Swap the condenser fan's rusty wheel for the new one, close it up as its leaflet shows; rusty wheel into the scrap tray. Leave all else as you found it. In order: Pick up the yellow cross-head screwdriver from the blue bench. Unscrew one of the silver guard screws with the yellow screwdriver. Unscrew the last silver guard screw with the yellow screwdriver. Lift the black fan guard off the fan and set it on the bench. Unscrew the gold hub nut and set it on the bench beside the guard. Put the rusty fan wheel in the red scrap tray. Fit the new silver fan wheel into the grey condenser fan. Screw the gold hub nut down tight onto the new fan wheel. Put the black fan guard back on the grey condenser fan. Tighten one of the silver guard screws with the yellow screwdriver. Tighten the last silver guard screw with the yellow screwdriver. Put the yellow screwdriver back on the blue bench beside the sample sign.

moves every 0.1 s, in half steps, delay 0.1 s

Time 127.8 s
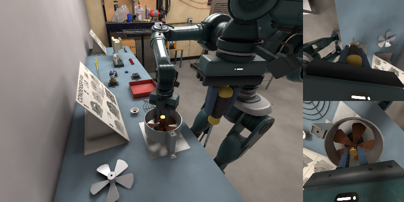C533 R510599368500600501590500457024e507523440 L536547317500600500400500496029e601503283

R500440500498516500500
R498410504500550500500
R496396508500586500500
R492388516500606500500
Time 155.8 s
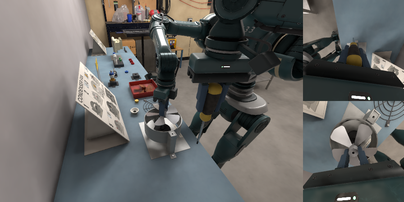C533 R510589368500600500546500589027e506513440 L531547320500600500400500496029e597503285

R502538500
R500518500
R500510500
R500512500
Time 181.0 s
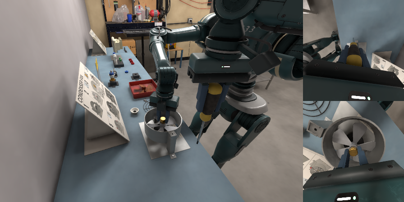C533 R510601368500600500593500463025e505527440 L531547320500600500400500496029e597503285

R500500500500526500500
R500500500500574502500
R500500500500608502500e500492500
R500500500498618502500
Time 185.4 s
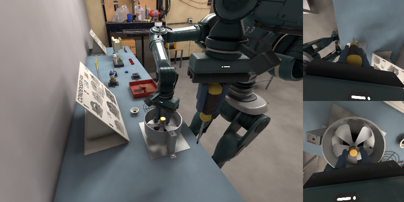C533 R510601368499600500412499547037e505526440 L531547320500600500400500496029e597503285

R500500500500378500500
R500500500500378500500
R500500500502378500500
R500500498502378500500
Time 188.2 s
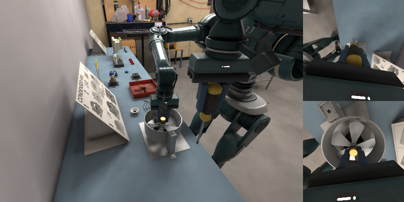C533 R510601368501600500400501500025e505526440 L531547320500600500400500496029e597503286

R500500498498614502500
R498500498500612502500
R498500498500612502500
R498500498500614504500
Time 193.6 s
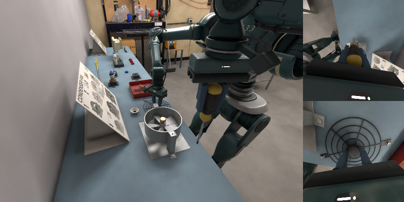C533 R505621424500600500426500567034e504533491 L531547320500600500400500496029e597502285

R500498500
R500496500
R500494500
R500492500
R500490500
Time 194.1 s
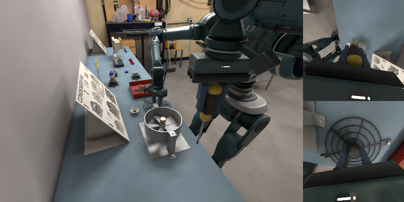C533 R505621424500600500426500567034e504532491 L531547320500600500400500496029e597502285

R500490500
R500490500
hold
hold
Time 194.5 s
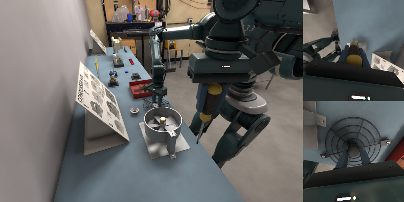C533 R505619424500600500426500567034e504532492 L531547320500600500400500496029e597502285

hold
R504478500
R510452500500504500500
R524422497500510500500e502460516
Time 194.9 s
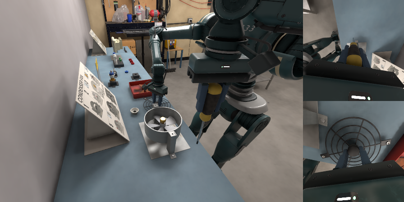C533 R506616424500600500426500567034e505531492 L531547320500600500400500496029e597502285

R540404493500514500500e502452512 Le500500500
R550392481500518500500e498448498 Le500500500
R551388467500520500500e494448480
R551392447500520500500e487446452
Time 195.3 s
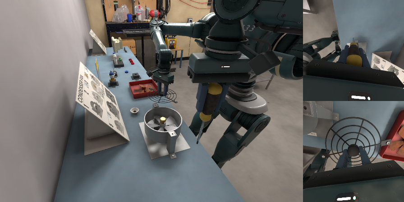C533 R514596422500600500434500575034e505522494 L531547320500600500400500496029e597502285

R546404427500520500500e482448426
R538420405500522498500e482454402
R528436389500522498500
R513458378500520500500
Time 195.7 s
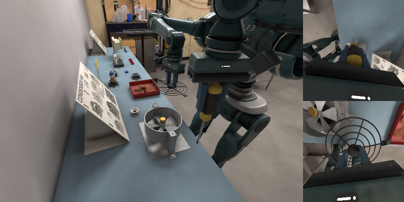C533 R523577406500600500446500584034e502511480 L531547320500600500400500496029e597502285

R499482374498520500500
R479508374498520500500
R461532385498520500500
R446552409498520502500
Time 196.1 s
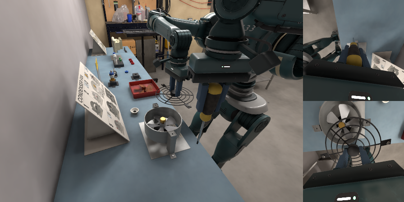C533 R522575380500600501459500591034e502509454 L531547320500600500400500496029e597502285

R437562435498518502500
R447556465498512502500
R466546487
R484530498
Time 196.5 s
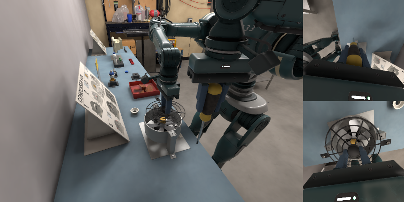C533 R511586368500600500469500595034e504517441 L531547320500600500400500496029e597502285

R494518502
hold
R500504500
hold
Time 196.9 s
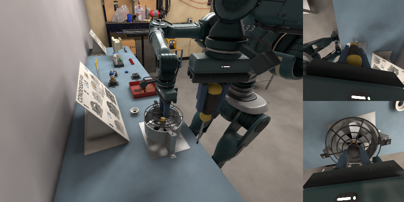C533 R510589368500600500469500595034e504520441 L531547320500600500400500496029e597502285

R500500500
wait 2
R500504502500502500500
R500510504
R500514504
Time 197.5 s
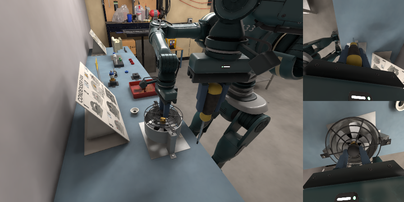C533 R510590368499600500470500595034e504520441 L531547320500600500400500496029e597502285

R500512502
R500510500
R500508500
R500506500
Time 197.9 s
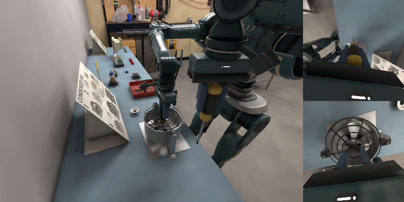C533 R510593368500600500470500595034e504521441 L531547320500600500400500496029e597502285

R500506500
R500506500
R500508500
hold
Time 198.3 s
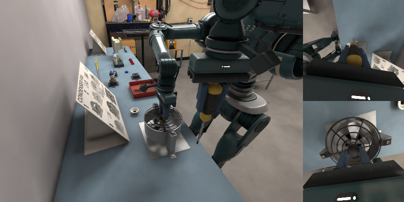C533 R510594368499600501470499595034e504522441 L531547320500600500400500496029e597502285

hold
hold
R498502496
R498500492
R502500494
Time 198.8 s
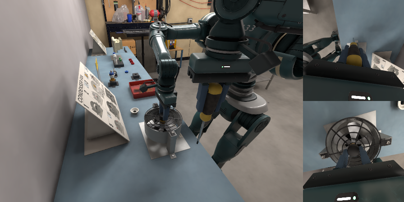C533 R510594368499600501470499595034e505522440 L531547320500600500400500496029e597502285

R506500498
R506500504
R502498508
R496498508
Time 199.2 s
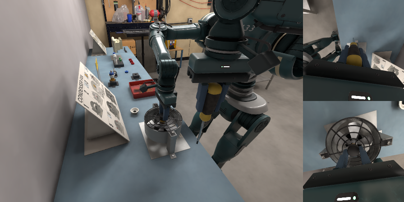C533 R510594368499600500470500595034e504522441 L531547320500600500400500496029e597502285

R494498504
R496500500
R500500498
hold
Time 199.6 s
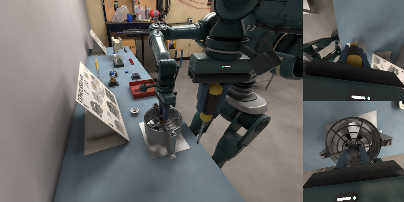C533 R510594368500600499470501595034e504522442 L531547320500600500400500496029e597502285

R502500500
hold
hold
R500500500
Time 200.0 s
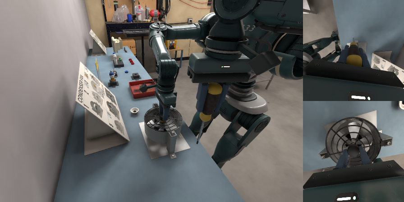C533 R510594368499600500470500595034e504522441 L531547320500600500400500496029e597502285

hold
R500502500500500500516 L498500504
L488500520500496500500
R500496500 L475500543498490500500
R500474500 L461502567496484500500
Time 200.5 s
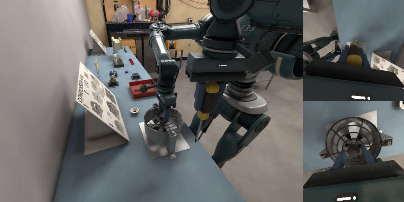C533 R510595368499600500470500595050e504523441 L530547323500600500400500494029e595502286

R498452506500500500508 L452506581496482500500
R491448534 L450516585498482502500
R483456566 L456524577498482502500
R476470597 L471530553498486502500e453494531
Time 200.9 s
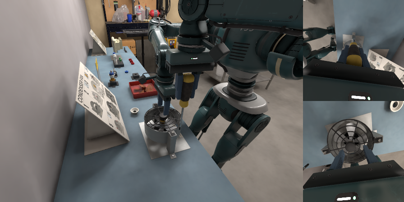C533 R509586373499600499470500595058e503518445 L520550339500600497402499482029e580497293

R471478615e487476614 L485532528500492500500e474500517
R469484625502500498500e497478620 L496526508500496500500
R469488627 L500516500
R469494629 L500508500
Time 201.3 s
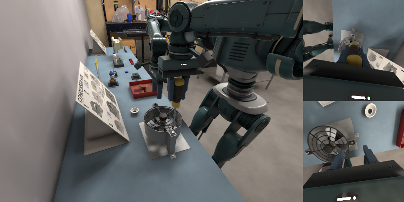C533 R503581396500600499470500595058e501513467 L517556345500600497403499476029e573497297

R469496629 L500504500
R469498629
R469500629
R469502625
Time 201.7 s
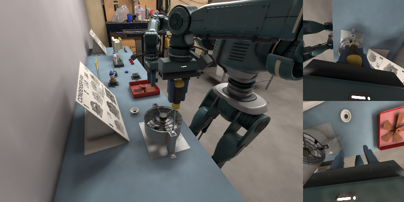C533 R496580423500600499470501595058e505513494 L517556345500600497403499476029e573498297

R471502621e554506591
R476502599
R484500570
R491502538
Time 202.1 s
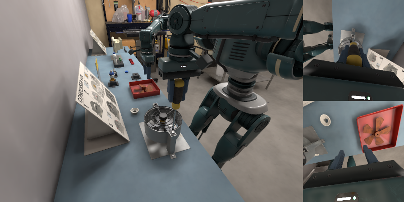C533 R490581446500600499470501595058e516515514 L517556345500600497403499476029e573498297

R496500514502500500500
hold
hold
hold
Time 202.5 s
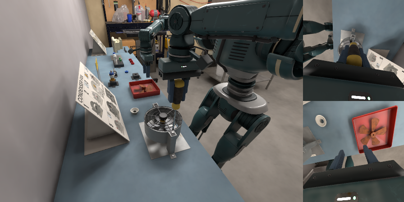C533 R489581449500600500470500595058e519516517 L517556344500600497403499476029e573498297

hold
L500508502
L500514502502500500500
L502516502
L502512500
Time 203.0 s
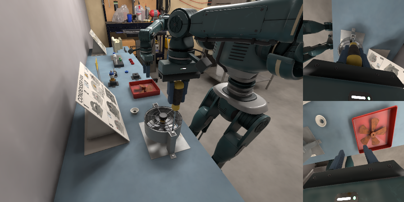C533 R489581449500600500470500595058e519516517 L517558345500600497403499476029e573498297

L502512500
L500510500
L500506500
hold
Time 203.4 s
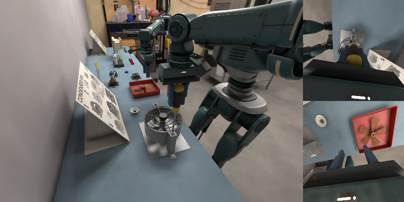C533 R489581449500600500470500595058e519516517 L517560345500600497403500476029e573500297

hold
L498504502500548500500
L498506502500598500500
L498506502500620500500
L500506500502622500500e506512492
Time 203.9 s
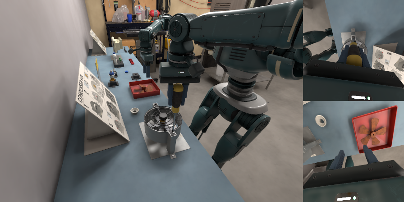C533 R489581449500600500470500595058e519516517 L517560345500600497400500509029e572501296

L500506500502624500500
L498506500502622500500
L498508502502620500500
L498508502502624500500
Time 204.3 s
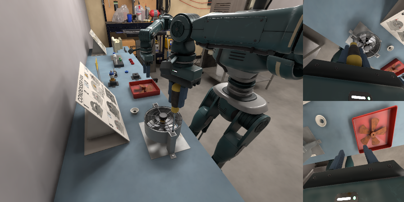C533 R489581449500600500470500595058e519516517 L517560345498600498442500581029e573503295

L500508502502622500500e506514492
L498508500504622500500e506510494
L498508500504622500500
L498508502504624500500
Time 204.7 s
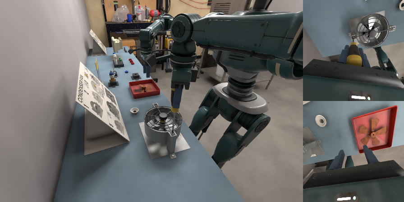C533 R489581449500600500470500595058e519516517 L517560345497600500525501597029e573506294

L500508502504622500500
L500508502504622500500
L500508502504622500500
L500508502504622500500e498508500
